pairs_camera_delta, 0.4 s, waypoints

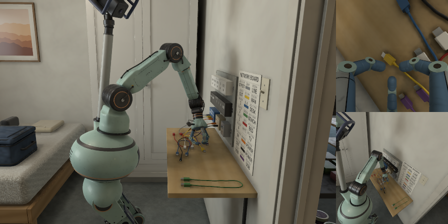R 196 186 1450, 11 96 -25, -21 27 94, 28, tips 0 -22 133, 19 12 132, -19 11 133. Base. Camera 1344, 1 -97 -23

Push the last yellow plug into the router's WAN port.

position x=+2 y=+22 z=-7 rotation rx=+3.5 ry=-4.0 rz=-0.2 grip=-1 thumb thumb_x=+0 thumb_y=+1 thumb_z=+0 index index_x=+0 index_y=+0 index_z=+0 middle middle_x=-1 middle_y=+1 middle_z=-1 | base forward=+0 left=+0 turn_left=+0.0
